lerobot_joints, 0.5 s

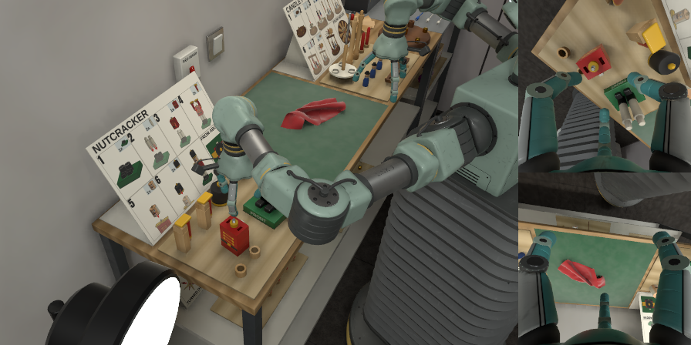R joints 101 12 -75 108 -120 129 143, 383 9 242, 0 0 -100, 0 100 0, 142, tips 0 -82 147, 71 41 147, -71 41 147. L joints 53 95 -45 104 -127 121 -19, 326 565 155, 1 0 -100, 98 20 1, 75, tips 0 46 146, 39 -23 146, -39 -23 147. Torso joints 356. Base. Camera -335 996 931, 60 -45 -66, -60 -80 -1
{"right_j1.pos": 101.3, "right_j2.pos": 12.0, "right_j3.pos": -74.6, "right_j4.pos": 108.0, "right_j5.pos": -120.2, "right_j6.pos": 129.3, "right_j7.pos": 143.0, "right_grip.pos": 100, "right_thumb_x.pos": 0.0, "right_thumb_y.pos": -81.8, "right_thumb_z.pos": 146.7, "right_index_x.pos": 70.7, "right_index_y.pos": 40.8, "right_index_z.pos": 146.7, "right_middle_x.pos": -70.7, "right_middle_y.pos": 40.8, "right_middle_z.pos": 146.7, "left_j1.pos": 53.4, "left_j2.pos": 94.8, "left_j3.pos": -44.5, "left_j4.pos": 103.9, "left_j5.pos": -126.6, "left_j6.pos": 120.7, "left_j7.pos": -19.0, "left_grip.pos": 53, "left_thumb_x.pos": 0.0, "left_thumb_y.pos": 45.7, "left_thumb_z.pos": 146.4, "left_index_x.pos": 39.4, "left_index_y.pos": -22.7, "left_index_z.pos": 146.5, "left_middle_x.pos": -39.5, "left_middle_y.pos": -22.9, "left_middle_z.pos": 146.6, "t1.pos": 355.7, "forward.pos": 0.0, "left.pos": 0.0, "turn_left.pos": 0.0}

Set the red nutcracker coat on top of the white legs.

{"right_j1.pos": 101.4, "right_j2.pos": 12.0, "right_j3.pos": -74.6, "right_j4.pos": 107.9, "right_j5.pos": -120.2, "right_j6.pos": 129.3, "right_j7.pos": 142.9, "right_grip.pos": 100, "right_thumb_x.pos": 0.0, "right_thumb_y.pos": -81.8, "right_thumb_z.pos": 146.7, "right_index_x.pos": 70.7, "right_index_y.pos": 40.8, "right_index_z.pos": 146.8, "right_middle_x.pos": -70.7, "right_middle_y.pos": 40.8, "right_middle_z.pos": 146.8, "left_j1.pos": 54.6, "left_j2.pos": 97.6, "left_j3.pos": -52.7, "left_j4.pos": 100.8, "left_j5.pos": -121.4, "left_j6.pos": 110.7, "left_j7.pos": -20.0, "left_grip.pos": 53, "left_thumb_x.pos": 0.0, "left_thumb_y.pos": 46.0, "left_thumb_z.pos": 146.1, "left_index_x.pos": 39.9, "left_index_y.pos": -22.9, "left_index_z.pos": 146.3, "left_middle_x.pos": -39.7, "left_middle_y.pos": -22.8, "left_middle_z.pos": 146.5, "t1.pos": 355.1, "forward.pos": 0.0, "left.pos": 0.0, "turn_left.pos": 0.0}
